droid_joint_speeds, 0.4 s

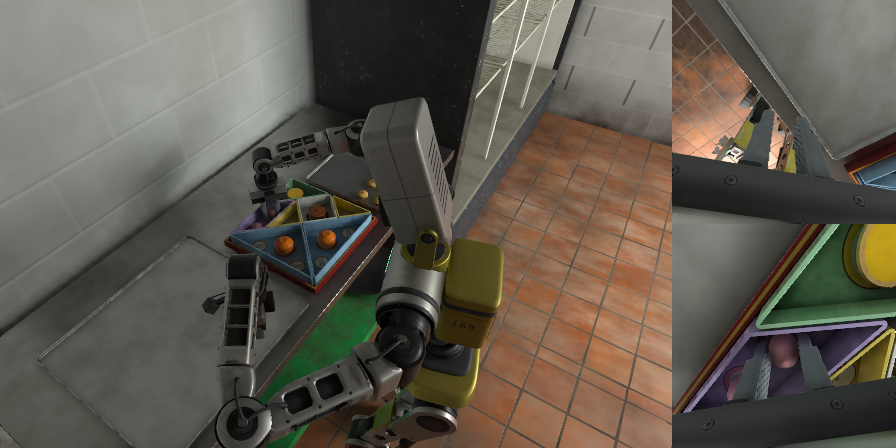R joints 98 42 -108 72 -81 80 -97, 542 -288 30, 0 0 -100, -81 -58 0, 29. L joints 94 48 -79 119 -80 101 97, 369 170 132, 0 0 -100, 43 -90 0, 22. Torso joints 418. Base. Camera 23 664 1031, 22 -68 -70, -96 -29 -1

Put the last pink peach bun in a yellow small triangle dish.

[0.01, 0.00, 0.00, 0.00, 0.00, 0.01, 0.00, 0.66, 0.00, 0.00, 0.00, 0.00, 0.00, 0.00, 0.00, 0.80, 0.000, 0.000, 0.000, 0.000]
